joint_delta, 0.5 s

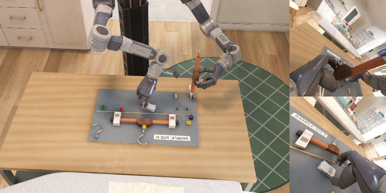R joints 15 91 -116 86 63 -91 117, 505 -164 63, -13 -13 -98, 73 -69 0, 43, tips 15 18 124, 24 76 125, 6 76 125, -10 40 66, -22 39 59. L joints 48 39 -54 73 101 -70 20, 537 83 162, -28 -94 -17, -94 24 25, 34, tips 15 -22 124, 24 -72 125, 6 -70 125, -10 -43 56, -22 -42 51. Torso joints 589. Base. Camera 1444 -514 1266, -61 22 -76, 34 94 0

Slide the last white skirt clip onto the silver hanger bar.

R499467482491471512521499t500500500r500500500l500500500 L500500500500500500501485t502480495i499511497m500508497r500500500l501501501 B500500500
